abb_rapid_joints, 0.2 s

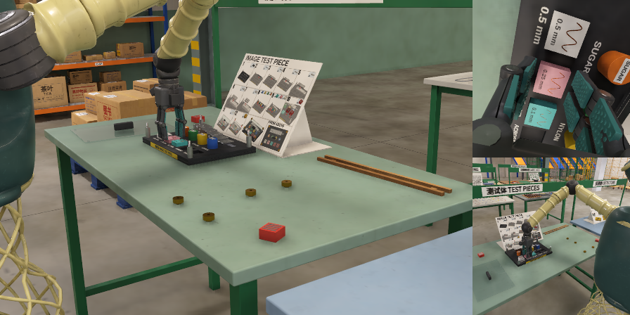R joints 113 13 48 98 -68 -53 -2, 724 44 50, 0 1 -100, 94 -33 0, 47. Torso joints 680. Base. Camera -512 -1259 466, 74 62 -27, 64 -77 -3
MoveAbsJ [113.3,13.1,48.0,98.1,-67.5,-52.9,-1.8], vmax, fine, tool0;
g_MoveTo 47.2;
Set_torso [680.2];
Set_base [0.0,0.0,0.0];

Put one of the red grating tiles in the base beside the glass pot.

MoveAbsJ [116.0,16.5,47.5,102.5,-67.9,-53.2,0.2], vmax, fine, tool0;
